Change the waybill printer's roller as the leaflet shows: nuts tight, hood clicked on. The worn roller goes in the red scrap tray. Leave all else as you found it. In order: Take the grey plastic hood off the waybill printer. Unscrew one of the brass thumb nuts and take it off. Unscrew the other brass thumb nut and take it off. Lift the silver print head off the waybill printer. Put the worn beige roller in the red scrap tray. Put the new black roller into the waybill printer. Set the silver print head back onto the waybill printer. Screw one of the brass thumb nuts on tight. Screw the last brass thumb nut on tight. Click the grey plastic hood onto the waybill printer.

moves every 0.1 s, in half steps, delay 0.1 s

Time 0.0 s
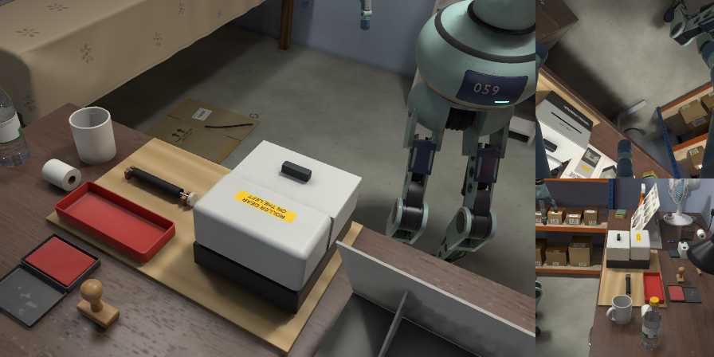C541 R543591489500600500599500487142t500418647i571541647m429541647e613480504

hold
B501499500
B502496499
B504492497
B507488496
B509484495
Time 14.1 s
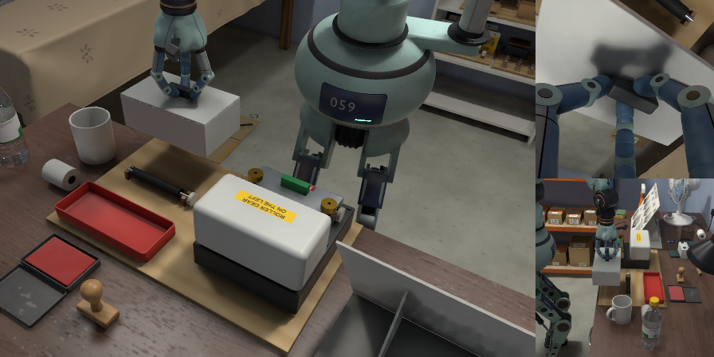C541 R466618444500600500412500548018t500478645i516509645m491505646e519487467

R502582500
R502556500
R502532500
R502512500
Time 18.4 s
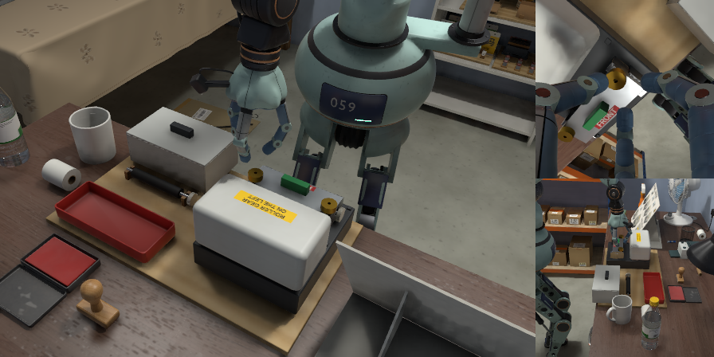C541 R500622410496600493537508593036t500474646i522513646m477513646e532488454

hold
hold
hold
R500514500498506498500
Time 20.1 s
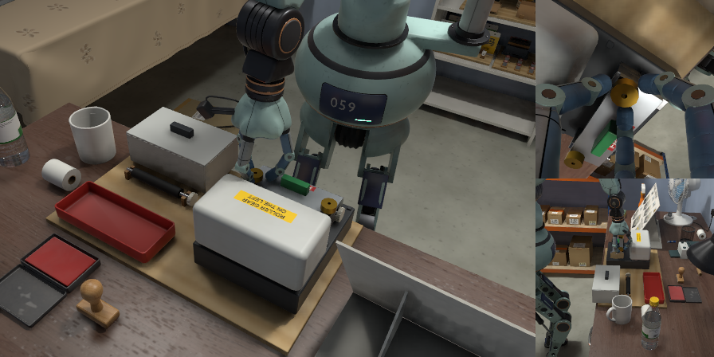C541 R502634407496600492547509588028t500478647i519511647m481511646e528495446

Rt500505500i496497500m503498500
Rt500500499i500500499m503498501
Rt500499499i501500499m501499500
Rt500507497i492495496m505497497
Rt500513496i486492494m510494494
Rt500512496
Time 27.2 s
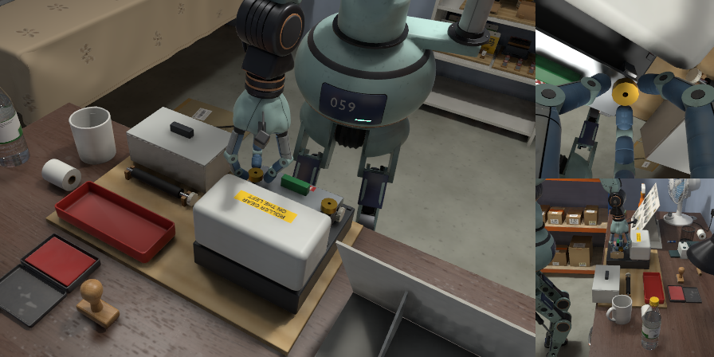C541 R501632407496600492419501558030t500476647i520512647m480511647e529494446

R500506500497576494500
R500504500498542496500
hold
R500500500500502500500
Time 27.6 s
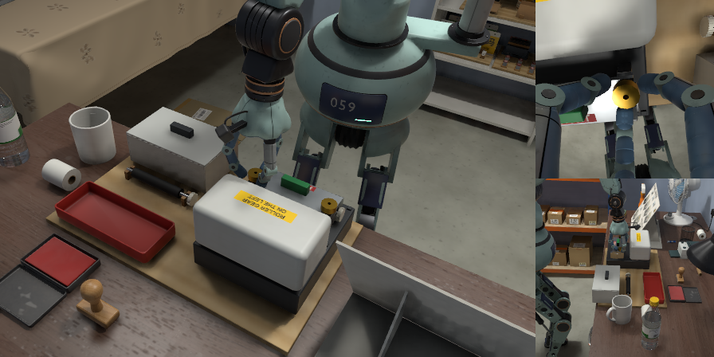C541 R501633407496600492463506593030t500476647i520512647m480511647e529495446

hold
hold
Rt500506500i495497500m505497500
hold
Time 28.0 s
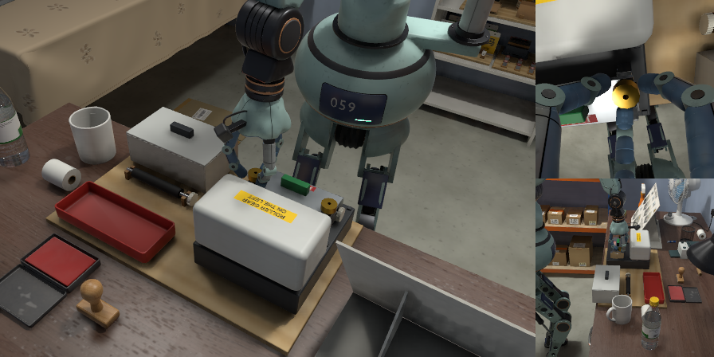C541 R501633407496600492463506593030t500477647i520511647m480511647e529495446

Rt500506500i495497500
Rt500502499i498499499m502499499
Rt500507497i491495496m508496496
R500502500t500511494i485492492m514492492
R500502500500494500500t500514493i482489490m518490490
R500500500500470504500
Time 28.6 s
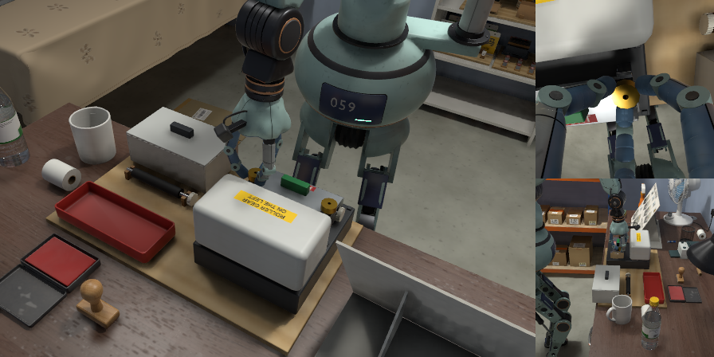C541 R501633407496600492463506593022t500482647i517510647m483509647e529495446

R500500500503442506500
R500500500505412507500
R500500500505392509500m517491491
R500500500505384509500
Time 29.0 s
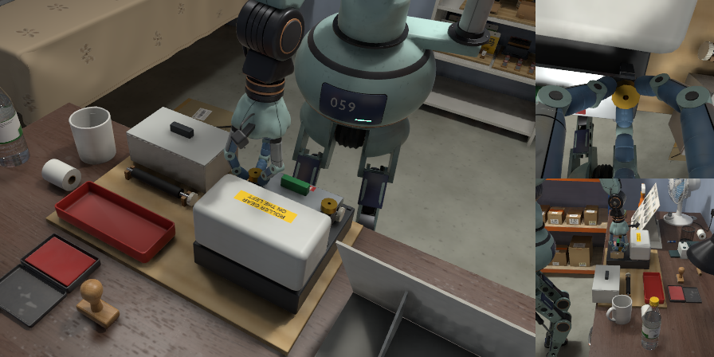C541 R501634407496600492429502570021t500483646i516510647m484509646e529495445

R500500500505382509500
R500500498505382509500
R500500498505382509500
R498500498505382509500
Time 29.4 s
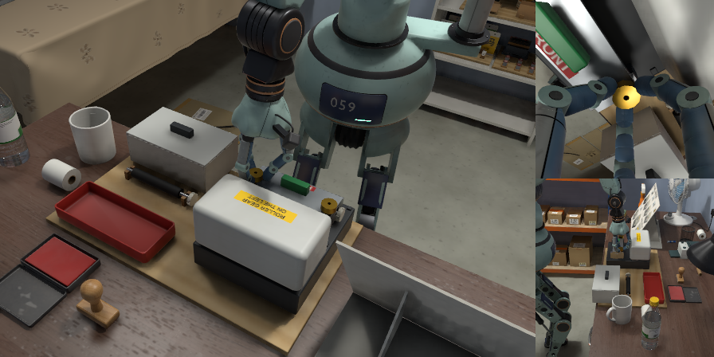C541 R502634407496600492401495490021t500483646i516510647m483509646e529495446

R498500498505384509500
R500500498505380511500
R500500498505382511500t500512495m519492490
R500500498505384509500
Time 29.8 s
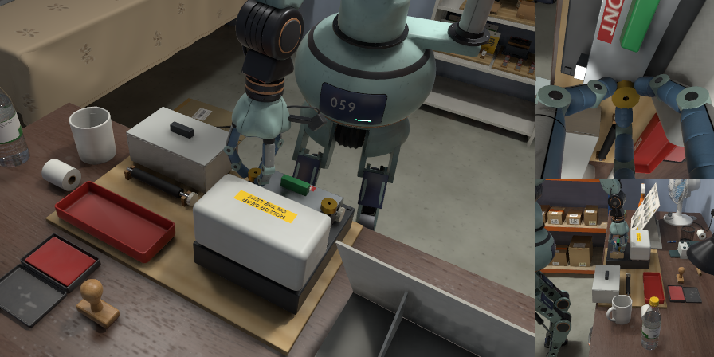C541 R502633408496600492456491411021t500483646i515510647m483509647e529495446

R500500496505384509500
R500500498505382509500
R500500498503382510500
R500500498503382510500
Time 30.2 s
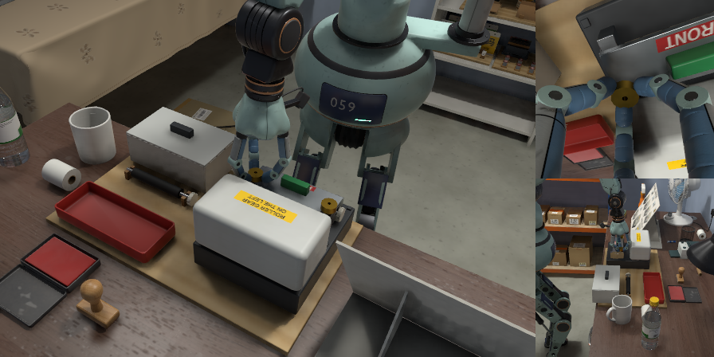C541 R501633408496600493531494405021t500482646i515509646m483509647e529495446

R502500498505384511500
R502500498505382511500
R502500498505380509500
R502500498505382509500
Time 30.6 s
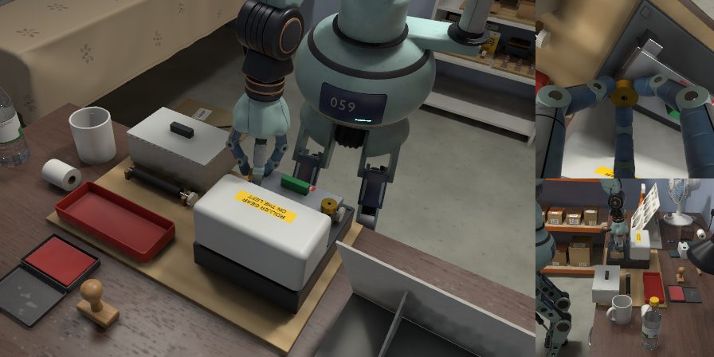C541 R501633407496600493593501464021t500482647i516509646m484509647e529495446

R502500498505384509500i484492491
R502500498503402508500
R502500500503424506500
R502500500500456504500
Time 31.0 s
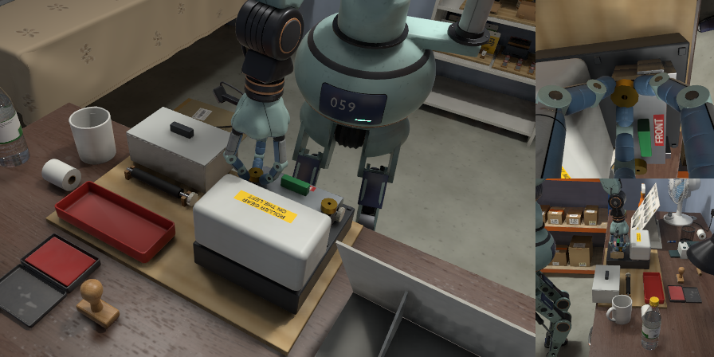C541 R501633407496600493589507544021t500482647i517509646m485509646e529495446

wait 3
Rt500507497i491496496m509496496
Rt500501500i499500500m501500500
Rt500498500i502501500m498501500
Rt500496500i503502500m496502500
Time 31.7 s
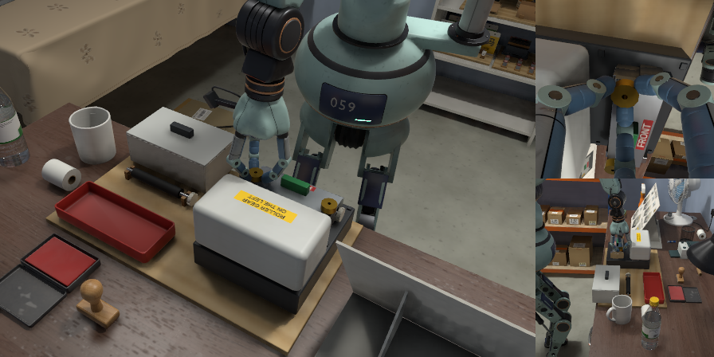C541 R501633407496600492579508561022t500481647i517509646m484509647e529495446

hold
hold
Rt500499500i499500500
Ri499500500
R500498500500516498500
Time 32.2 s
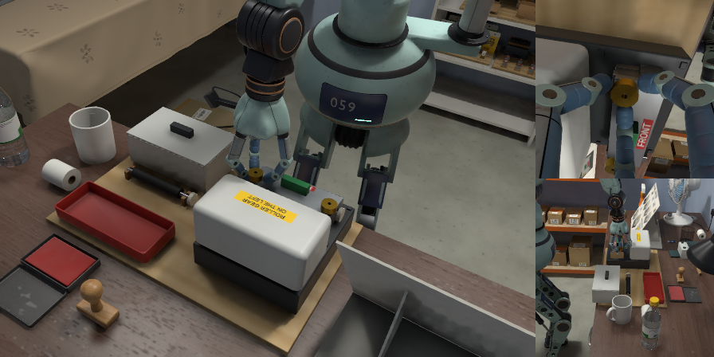C541 R502633407496600492579508561029t500477647i520511646m481511646e529494446

R500496500498544496500m498501500
R500494500497574494500m499501500
R500492500497598492500
R500494500495612491500t500500499i501501500
